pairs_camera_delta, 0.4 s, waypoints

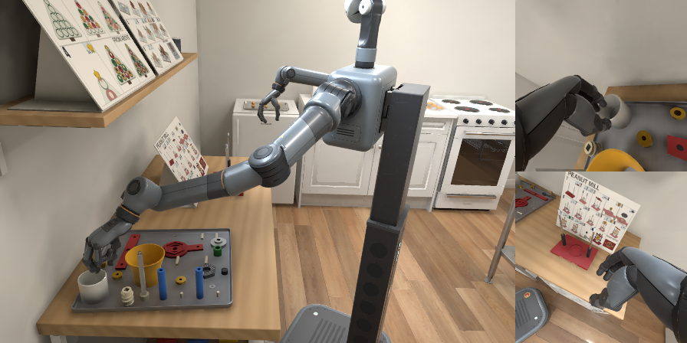R 62 -248 1754, 18 97 13, -98 18 4, 40, tips 17 18 124, 26 75 125, 6 75 124, -15 75 121. L -417 248 1002, -11 94 32, 71 -15 69, 24, tips 17 -26 124, 25 -67 125, 6 -67 125, -13 -41 67. Base. Camera 739, 3 -92 -40

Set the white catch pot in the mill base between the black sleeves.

R: position x=+1 y=+0 z=+0 grip=-1 thumb thumb_x=+0 thumb_y=+0 thumb_z=+0 index index_x=+0 index_y=+0 index_z=+0 middle middle_x=+0 middle_y=+0 middle_z=+0 ring ring_x=+0 ring_y=+0 ring_z=+0 | L: position x=-1 y=+2 z=+3 rotation rx=-0.2 ry=-0.1 rz=+0.3 grip=-1 thumb thumb_x=+0 thumb_y=+0 thumb_z=+0 index index_x=+0 index_y=+0 index_z=+0 middle middle_x=+0 middle_y=+0 middle_z=+0 ring ring_x=+0 ring_y=+0 ring_z=+0 | base forward=+0 left=+0 turn_left=+0.0
